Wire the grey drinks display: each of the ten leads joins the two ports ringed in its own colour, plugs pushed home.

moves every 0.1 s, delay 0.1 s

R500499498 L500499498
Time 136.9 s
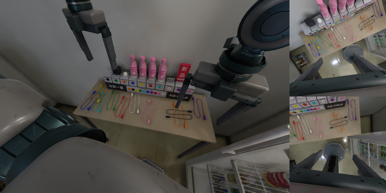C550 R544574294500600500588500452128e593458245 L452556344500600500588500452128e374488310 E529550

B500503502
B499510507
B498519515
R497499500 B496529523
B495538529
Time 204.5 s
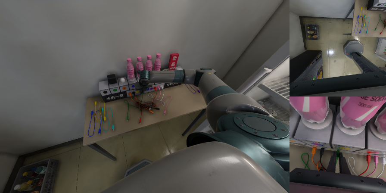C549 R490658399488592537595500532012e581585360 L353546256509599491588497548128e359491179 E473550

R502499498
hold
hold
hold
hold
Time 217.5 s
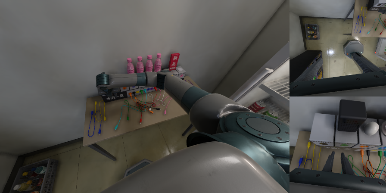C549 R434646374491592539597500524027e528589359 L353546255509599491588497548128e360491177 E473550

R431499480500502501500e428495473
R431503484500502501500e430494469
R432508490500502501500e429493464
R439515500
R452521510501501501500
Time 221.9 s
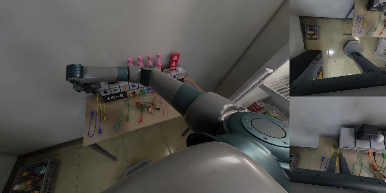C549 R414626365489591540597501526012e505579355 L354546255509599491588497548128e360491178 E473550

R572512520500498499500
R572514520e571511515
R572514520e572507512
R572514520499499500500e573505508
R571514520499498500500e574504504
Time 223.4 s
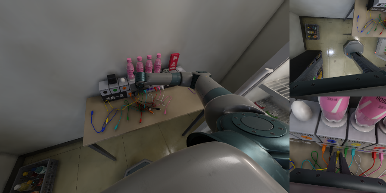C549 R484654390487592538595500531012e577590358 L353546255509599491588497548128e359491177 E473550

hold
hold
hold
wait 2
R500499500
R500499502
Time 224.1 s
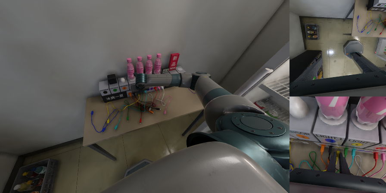C549 R484657391487591539595500531012e577591358 L353546255509599491588497548128e360491177 E473550

R499499504
R499499505
R498499507
R498499509
R497499511
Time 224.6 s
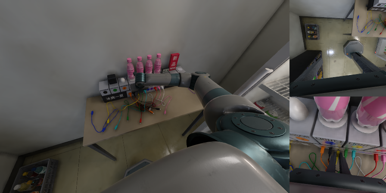C549 R483657393487592538595500531012e577591358 L353546255509599491588497548128e359491177 E473550

R497499514
R497499514
R497499514
hold
hold
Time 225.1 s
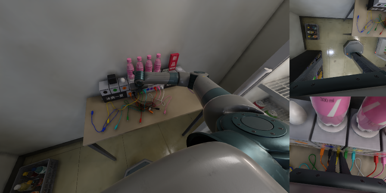C549 R482657396488592536595500531012e574591360 L353546256509599491588497548128e359491179 E473550

hold
R500499504
R501499499
R502499498
hold
hold
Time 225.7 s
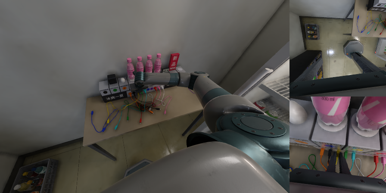C549 R483657395488592538595500531012e575591359 L353546256509599491588497548128e359491178 E473550

hold
hold
hold
R501498499500500500515
hold
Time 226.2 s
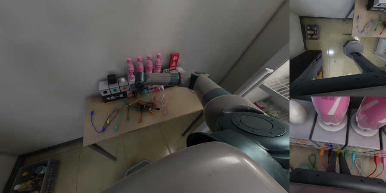C549 R483657395487591538595500531012e576591358 L353546255509599491588497548128e360491177 E473550

hold
hold
R501495497
R503486492
R494478483
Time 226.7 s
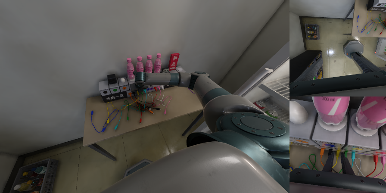C549 R483657394487591538595500531027e576591358 L353546255509599491588497548128e360491177 E473550

R479473474500501500500e478494508
R459476467e457498510
R446482467500502500500e442503509
R438490467e433507506
R436494470500502500500e429508502
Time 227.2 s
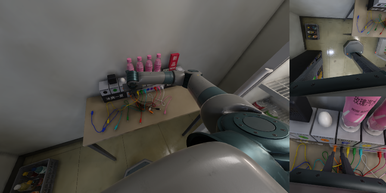C549 R470648384488591539595500530027e566590361 L353546255508599491588497548128e359491177 E473550

R435496470500502500500e427508498
R435497471500502500500e427506494
R435497470500502500500e427505490
R435496471501502501500e428503486
R435497470501502501500e429501483
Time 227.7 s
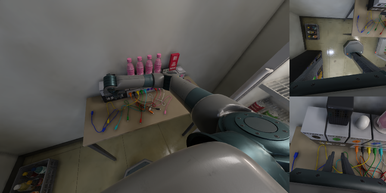C549 R443647371489592539596500527027e537592360 L353546255508599491588497548128e360491177 E473550

R434497471500502501500
R435497471500502500500
R435497471500502500500
R435500471
R435504471500502501500e435494464
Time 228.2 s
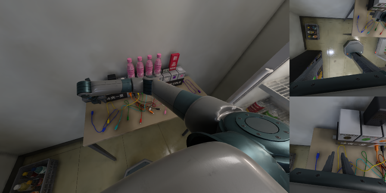C549 R416646360491592539597499524027e508592351 L354546255508599491588497548128e360491177 E473550

R442511474e442496463
R453519479e454499466
R468523486501501501500
R481523492
R491517496
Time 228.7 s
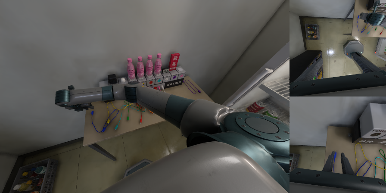C549 R396652351492592539598499522027e486591337 L354546255509599491588497548128e361491178 E473550

R497510498
R500505499
hold
hold
hold
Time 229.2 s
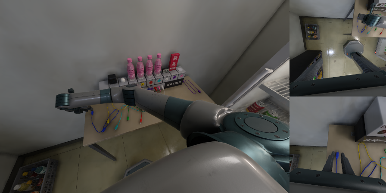C549 R393657350491591540598500522027e484593334 L354546255509599491588497548128e360491178 E473550

R501505498
R502511497
R502519496
R502523496
R502522497
R502517498
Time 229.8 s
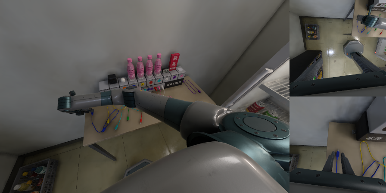C549 R393661349491591540598500522027e484596332 L354546255509599491588497548128e360491178 E473550

R501510499
R501505500
hold
hold
hold
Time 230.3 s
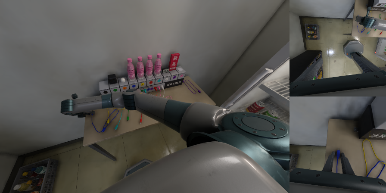C549 R393667349491591540598500522027e484599331 L354546255509599491588497548128e360491178 E473550

R502499500500500500473
hold
hold
hold
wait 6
R503488500
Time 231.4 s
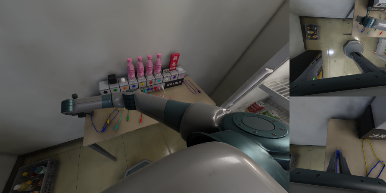C549 R393667349491591540598500522012e484599331 L354546255509599491588497548128e360491178 E473550

R504475500e501488509
R505456501e502479515
R506442501
R507433501
R510430502
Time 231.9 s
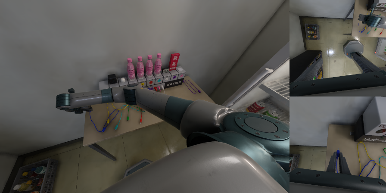C549 R394653349491591540598500522012e485593335 L354546255509599491588497548128e360491178 E473550

R517432505500500500500e506470520
R527437509e516472525
R541449515500499500500e530479531
R553463519e543475538
R562482523e554472542
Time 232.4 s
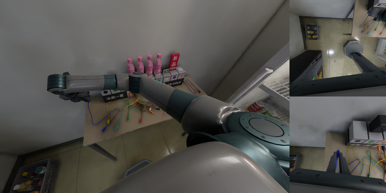C549 R404628353490591540597501523012e491582345 L354546255509599491588497548128e361491178 E473550

R566495525500499499500e560478539
R568505525499498499500e563491532
R568509524e567502526
R568510524e568506521
R568510525500499499500e569506517
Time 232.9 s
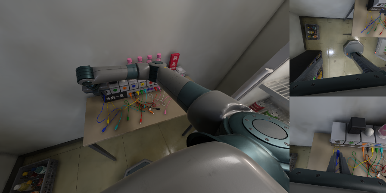C549 R430627363489591540597501525012e515576360 L354546255509599491588497548128e360491177 E473550

R567510525500498499500e569505513
R567510524e570505509
R567510524500498500500e571504505
R567510524e572501502
R567510525500499500500e572500498
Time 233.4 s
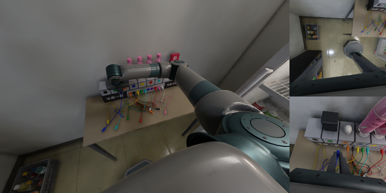C549 R457631374489591539596500527012e544578366 L353546255509599491588497548128e360491177 E473550

R567510525500499500500e571496495
R567509525500498499500e570499490
R567510525e569500486
R566512525e567502482
R565515525500499500500e565497480
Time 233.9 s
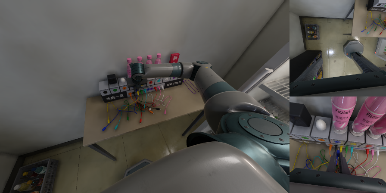C549 R483636384488591539596500530012e574578363 L353546255509599491588497548128e360491177 E473550

R562522526e559499478
R556529526500499500500e551501478
R543538524500499500500e535506482
R529542520
R516538515
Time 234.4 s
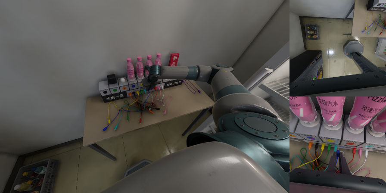C549 R505647395487592538595500531012e596578355 L353546255509599491588497548128e359491177 E473550

R508530510
R504518505
R502509502
R501503500
hold
